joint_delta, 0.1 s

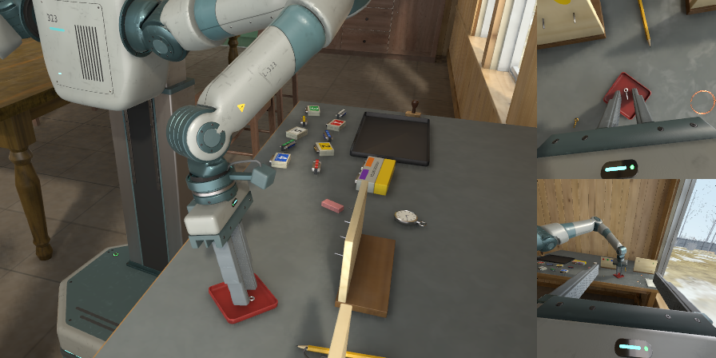R joints 56 18 -18 95 -67 80 -37, 596 -9 341, -17 98 -7, 99 17 0, 128. L joints -29 112 3 110 87 -66 -52, 448 615 22, -4 24 -97, 99 15 0, 26. Torso joints 607. Camera 950 884 510, -81 -37 -46, -43 90 2

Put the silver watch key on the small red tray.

hold
